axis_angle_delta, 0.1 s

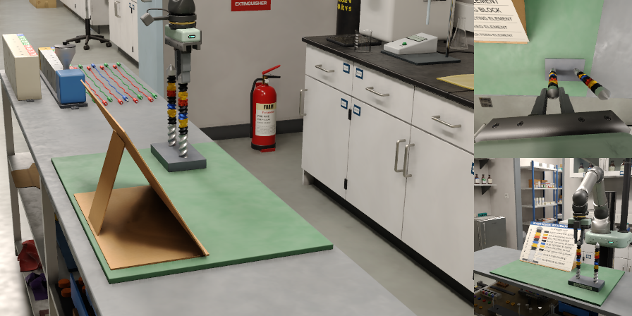R 652 93 245, 1 0 -100, -11 99 0, 22. Base. Camera 97 -1693 661, 35 88 -32, 93 -36 1

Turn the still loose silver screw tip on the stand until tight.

position: -0.1 0.0 0.0; rotation: 0.00 0.01 -1.00 29.0; gripper: 0.0
base: 0.0 0.0 0.0
